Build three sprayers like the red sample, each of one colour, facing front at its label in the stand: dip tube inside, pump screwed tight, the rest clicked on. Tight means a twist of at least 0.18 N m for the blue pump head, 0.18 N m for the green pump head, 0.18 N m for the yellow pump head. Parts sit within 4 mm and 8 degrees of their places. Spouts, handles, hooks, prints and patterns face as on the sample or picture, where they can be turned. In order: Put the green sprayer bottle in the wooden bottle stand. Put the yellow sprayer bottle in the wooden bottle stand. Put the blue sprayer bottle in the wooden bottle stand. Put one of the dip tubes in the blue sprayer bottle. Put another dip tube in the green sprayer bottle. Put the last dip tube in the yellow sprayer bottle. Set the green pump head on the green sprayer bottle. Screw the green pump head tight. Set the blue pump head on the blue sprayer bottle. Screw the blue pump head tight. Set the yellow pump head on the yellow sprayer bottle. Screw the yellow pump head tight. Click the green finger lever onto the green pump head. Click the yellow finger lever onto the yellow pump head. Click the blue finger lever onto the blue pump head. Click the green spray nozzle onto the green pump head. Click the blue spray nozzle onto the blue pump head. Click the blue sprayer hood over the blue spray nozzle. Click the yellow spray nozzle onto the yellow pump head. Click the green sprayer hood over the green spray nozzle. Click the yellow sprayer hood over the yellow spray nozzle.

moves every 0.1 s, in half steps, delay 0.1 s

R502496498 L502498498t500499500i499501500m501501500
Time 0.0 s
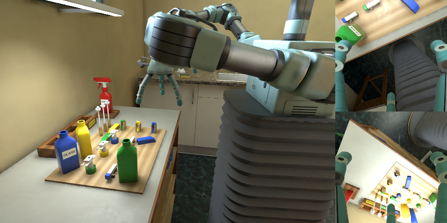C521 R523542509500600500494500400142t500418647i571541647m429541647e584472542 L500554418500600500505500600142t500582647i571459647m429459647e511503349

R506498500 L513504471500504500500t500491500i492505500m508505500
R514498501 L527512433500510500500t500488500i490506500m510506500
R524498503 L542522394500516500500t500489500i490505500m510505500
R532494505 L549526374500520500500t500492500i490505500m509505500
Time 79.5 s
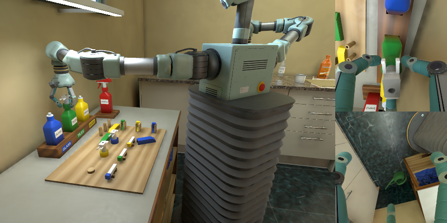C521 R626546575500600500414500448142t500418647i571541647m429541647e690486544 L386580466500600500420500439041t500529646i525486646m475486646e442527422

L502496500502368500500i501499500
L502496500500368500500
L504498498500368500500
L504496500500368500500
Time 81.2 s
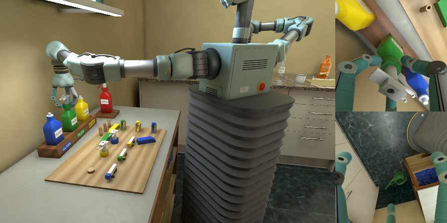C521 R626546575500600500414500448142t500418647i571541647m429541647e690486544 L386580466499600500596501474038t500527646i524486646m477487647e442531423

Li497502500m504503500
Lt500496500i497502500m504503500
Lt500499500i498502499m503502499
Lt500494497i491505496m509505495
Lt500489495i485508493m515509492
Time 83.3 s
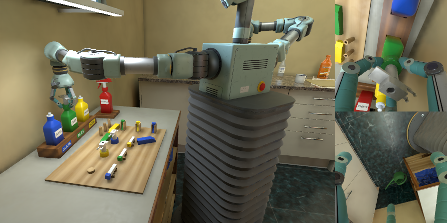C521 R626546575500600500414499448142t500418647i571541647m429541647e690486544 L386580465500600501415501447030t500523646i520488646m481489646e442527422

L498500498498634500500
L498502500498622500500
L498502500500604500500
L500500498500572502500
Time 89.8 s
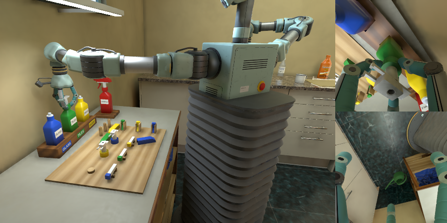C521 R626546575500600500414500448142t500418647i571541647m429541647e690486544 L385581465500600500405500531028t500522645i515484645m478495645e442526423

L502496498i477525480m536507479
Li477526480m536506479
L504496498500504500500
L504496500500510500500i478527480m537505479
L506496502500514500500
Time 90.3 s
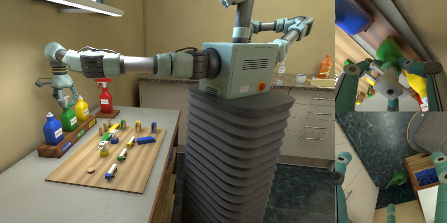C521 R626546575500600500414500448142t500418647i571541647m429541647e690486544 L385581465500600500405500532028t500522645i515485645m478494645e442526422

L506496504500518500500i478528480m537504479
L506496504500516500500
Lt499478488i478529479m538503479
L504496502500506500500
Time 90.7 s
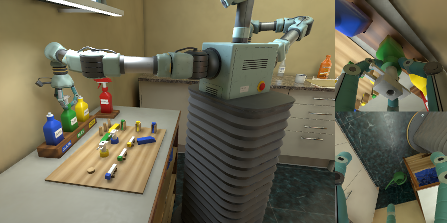C521 R626546575500600500414500448142t500418647i571541647m429541647e690486544 L386581465500600500408500540028t500522645i516485645m479494645e442526422

Lt499478488i479531479m538501479
hold
hold
Lt499478488i478532478m538500479
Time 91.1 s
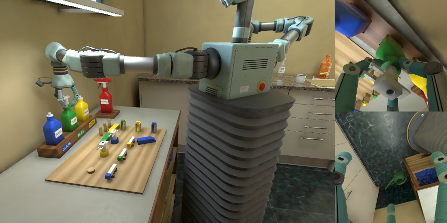C521 R626546575500600500414500448142t500418647i571541647m429541647e690486544 L386581465500600500409500541028t500521645i517485646m480493645e442526422

L504496500
hold
L504496500t499478488i478533478m537499479
Lt499478489
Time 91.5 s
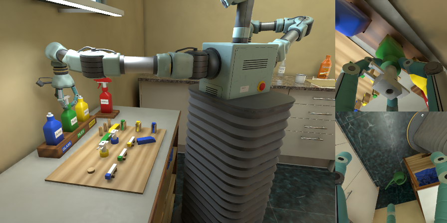C521 R626546575500600500414500448142t500418647i571541647m429541647e690486544 L386581466500600500409500541028t500521645i518486646m481493645e442526422

hold
Lt499478489m537498480
Lt499483492i480526483m530500485
L502498500t500494498i493508497m509502497
Lt500501500i501500500m499500500
L502498500500502500500t500502500i501500500m498498500
L504496498500496500500t500503500i503500500m498497500
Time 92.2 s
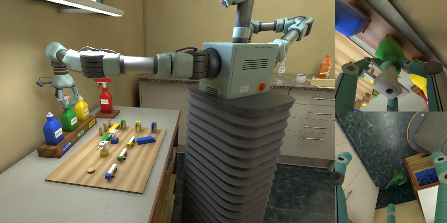C521 R626546575500600500414500448142t500418647i571541647m429541647e690486544 L386581466500600501409500541031t500523645i520484646m479493646e442526423

L504492498500476500500t500504500i503499500m498497500
L504488498500458500500t500513501i512496500m489491501
L502484498500448500500t500517501i516494500m485488501
L502484498500450500500t500514501
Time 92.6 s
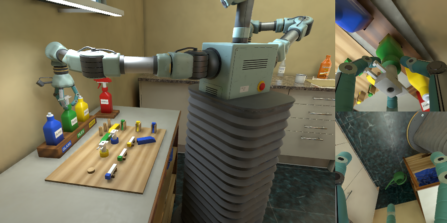C521 R626546575500600500414500448142t500418647i571541647m429541647e690486544 L386580466500600500404500529042t500529646i524483646m475489646e442526422

L502488500500466500500
L504494500500484500500t500503500i503499500
hold
Lm499499500
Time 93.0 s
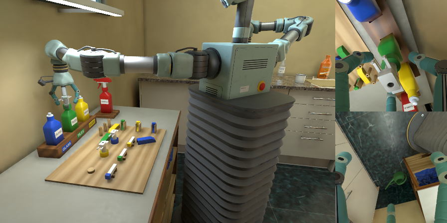C521 R626546575500600500414500448142t500418647i571541647m429541647e690486544 L386578466500600500400500505070t500543647i537478646m463479646e442525423

L502496498
L502476498
L502440498
L512412498500496500500
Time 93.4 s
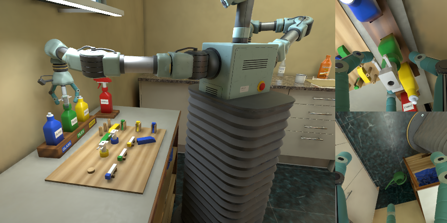C521 R626546575500600500414500448142t500418647i571541647m429541647e690486544 L386576466500600500400500505071t500544647i537478646m462479646e442525423

L528402494500490500500
L554428485500478500500
L582474477500464500500
L604518473500454500500
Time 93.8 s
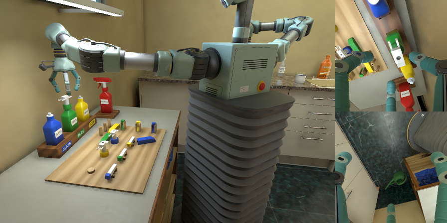C521 R626546575500600500414500448142t500418647i571541647m429541647e690486544 L392561464499600501400499496071t500544647i537478646m462479646e443520420

L616548471500450498500
L618566471500448498500
L614580471500448498500
L610586475500448498500e535520430
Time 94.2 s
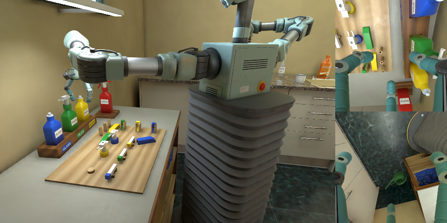C521 R626546574500600500414500448142t500418647i571541647m429541647e690486544 L413571459499600500407499464071t500544647i537478646m462478646e448525402

Re496504500 L608590475500448498500e535522440
L604590475502450498500
L598582477502452498500
L588574479502458498500
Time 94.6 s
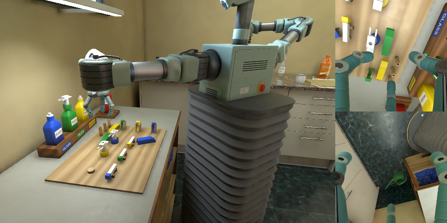C521 R626546575500600500414499448142t500418647i571541647m429541647e690486544 L434590454499600500426499433071t500544647i537478646m462478646e457529387

L566556485500468498500
L544536489500478498500
L522516494
hold
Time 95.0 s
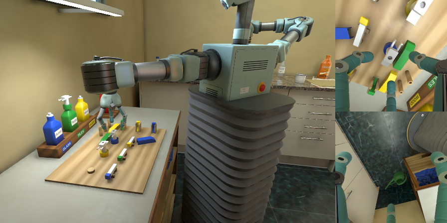C521 R626546575500600500414499448142t500418647i571541647m429541647e690486544 L444599452500600500438500422071t500544647i537478646m462478646e459529384

hold
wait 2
L500498500
L498498498
hold
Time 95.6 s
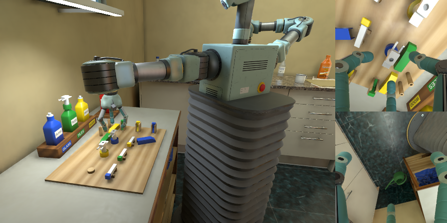C521 R626546575500600500414500448142t500418647i571541647m429541647e690486544 L444599452500600500438500422071t500544647i537478646m462478646e459529384

L500498498
hold
hold
L504526498
L504554498502498500500
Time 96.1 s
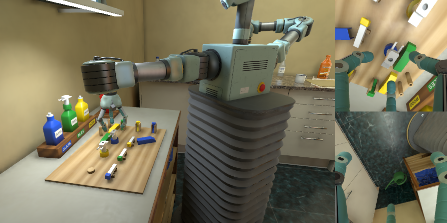C521 R626546575500600500414500448142t500418647i571541647m429541647e690486544 L444599451500600500438500422071t500544647i537478646m462478646e459529384

L504574498
L502574498
L502562498
L502548498
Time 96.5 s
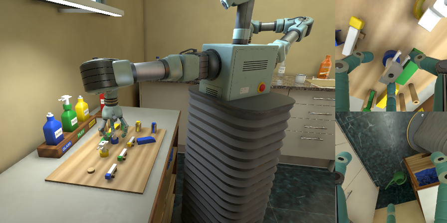C521 R626546575500600500414499448142t500418647i571541647m429541647e690486544 L444613451500600500438500421071t500544647i537478646m462478646e457530386

L502526500
hold
hold
hold
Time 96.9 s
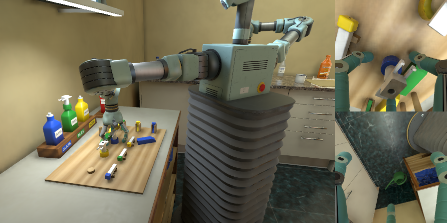C521 R626546575500600500414500448142t500418647i571541647m429541647e690486544 L444618451500600500438501421071t500544647i537478646m462478646e456530388

Lt500495500i496503500m504502500
hold
Lt500495500m504502500
Lt500495500i496502500m504502500
Lt500495500i496502500m504502500
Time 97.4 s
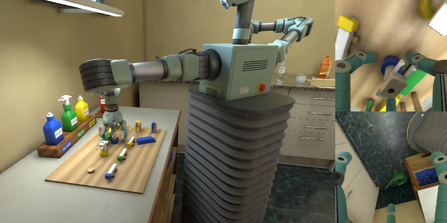C521 R626546575500600500414500448142t500418647i571541647m429541647e690486544 L444618451500600500438501421062t500538647i534481646m466480646e456530388

Lt500495500i496502500m504502500
Lt500495500i496502500m504502500
Lt500495500i496502500m504502500
Lt500495500i496502500m504502500
